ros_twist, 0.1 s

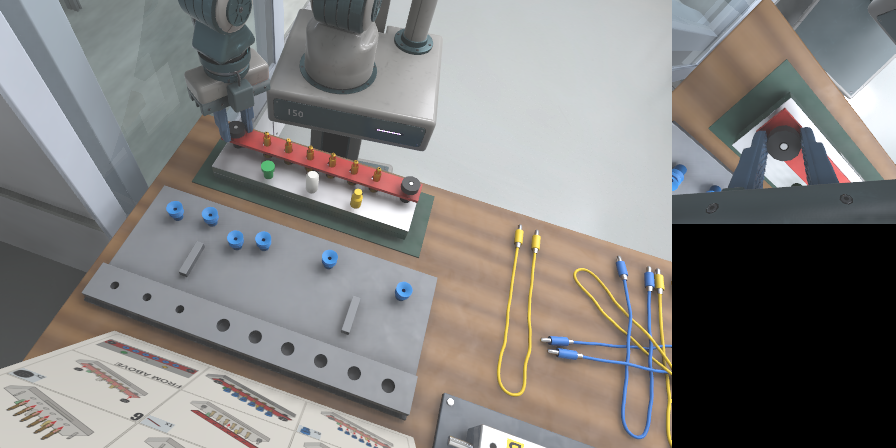R 344 -127 64, 0 0 -100, -73 68 0, 30. Camera 812 80 588, -53 -2 -85, -18 98 9

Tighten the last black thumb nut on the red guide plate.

twist: {linear: {x: 0.000, y: 0.000, z: 0.000}, angular: {x: 0.00, y: 0.00, z: 0.00}}
gripper: {position: 0.048}
